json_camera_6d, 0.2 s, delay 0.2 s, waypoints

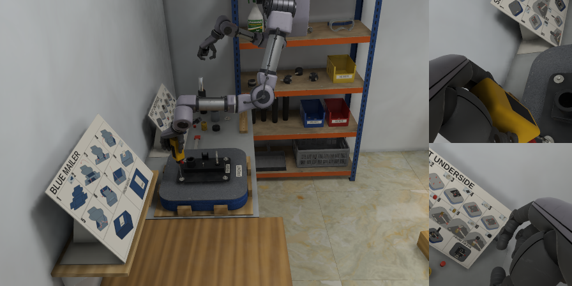R -40 -474 2156, 7 85 52, -100 4 7, 11, tips 15 28 108, 22 64 110, 5 43 74, -11 40 66, -27 38 59. L -165 23 1652, 7 85 53, 65 37 -67, 36, tips 15 -23 124, 23 -73 126, 5 -73 125, -12 -66 122, -32 -67 109. Base. Camera 1143, -7 -85 -52
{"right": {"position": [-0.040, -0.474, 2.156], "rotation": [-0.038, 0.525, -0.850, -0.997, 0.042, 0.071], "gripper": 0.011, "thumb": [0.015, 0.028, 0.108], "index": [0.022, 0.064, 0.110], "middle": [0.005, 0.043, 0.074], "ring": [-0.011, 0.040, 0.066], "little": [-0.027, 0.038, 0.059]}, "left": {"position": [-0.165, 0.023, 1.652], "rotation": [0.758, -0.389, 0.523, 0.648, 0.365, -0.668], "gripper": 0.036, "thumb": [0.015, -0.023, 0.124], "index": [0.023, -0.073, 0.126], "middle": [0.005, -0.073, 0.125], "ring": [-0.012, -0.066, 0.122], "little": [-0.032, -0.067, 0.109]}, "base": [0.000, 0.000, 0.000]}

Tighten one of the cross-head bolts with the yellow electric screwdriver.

{"right": {"position": [-0.040, -0.474, 2.157], "rotation": [-0.037, 0.524, -0.851, -0.996, 0.046, 0.072], "gripper": 0.011, "thumb": [0.015, 0.028, 0.108], "index": [0.023, 0.064, 0.110], "middle": [0.005, 0.043, 0.074], "ring": [-0.011, 0.040, 0.066], "little": [-0.027, 0.038, 0.059]}, "left": {"position": [-0.162, 0.026, 1.655], "rotation": [0.753, -0.393, 0.527, 0.654, 0.362, -0.664], "gripper": 0.021, "thumb": [0.020, -0.062, 0.108], "index": [0.021, -0.048, 0.117], "middle": [0.005, -0.058, 0.120], "ring": [-0.013, -0.065, 0.122], "little": [-0.033, -0.067, 0.109]}, "base": [0.000, 0.000, 0.000]}
